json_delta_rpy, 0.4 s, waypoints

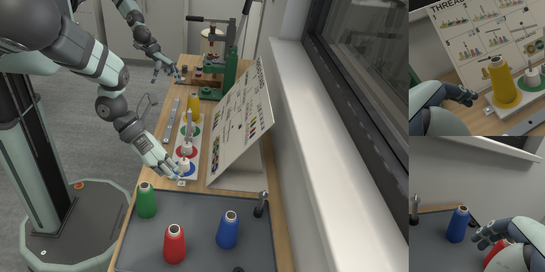R 481 -284 923, 45 24 -86, 54 -84 5, 59, tips 12 3 105, 20 75 105, 5 75 106, -9 34 55. L 381 223 880, 6 -50 -86, -100 1 -7, 81, tips 13 11 103, 20 -89 104, 5 -89 105, -8 -34 56. Base. Camera 558 -787 1430, -1 78 -62, 100 6 7

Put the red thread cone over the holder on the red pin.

{"right": {"position": {"x": 0.9, "y": -146.3, "z": -42.6}, "rotation": {"roll": 0.1, "pitch": -0.3, "yaw": -17.5}, "grip": 0.74, "thumb": {"thumb_x": 0.1, "thumb_y": -0.3, "thumb_z": 0.0}, "index": {"index_x": 0.0, "index_y": 0.2, "index_z": 0.0}, "middle": {"middle_x": 0.0, "middle_y": 0.2, "middle_z": 0.0}, "ring": {"ring_x": 0.0, "ring_y": 0.0, "ring_z": 0.1}}, "left": {"position": {"x": -0.1, "y": -0.8, "z": 0.7}, "thumb": {"thumb_x": 0.0, "thumb_y": -0.4, "thumb_z": 0.1}, "index": {"index_x": 0.1, "index_y": -0.1, "index_z": 0.0}, "middle": {"middle_x": 0.1, "middle_y": 0.0, "middle_z": 0.0}, "ring": {"ring_x": -0.1, "ring_y": 0.4, "ring_z": 0.0}}}
